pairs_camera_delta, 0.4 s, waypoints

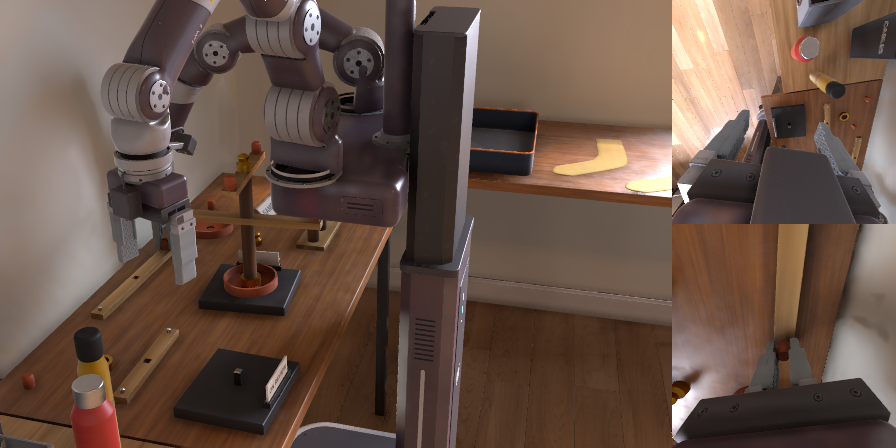R -392 42 1834, 0 90 45, -100 -2 3, 19. L -232 48 1029, 0 90 43, -82 -24 51, 94. Base. Camera 856, -1 -90 -43

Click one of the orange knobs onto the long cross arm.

R: position x=+2 y=+8 z=+4 rotation rx=-0.1 ry=+0.1 rz=-0.3 grip=-19 | L: position x=-1 y=+0 z=+0 | base forward=+0 left=+0 turn_left=+0.0
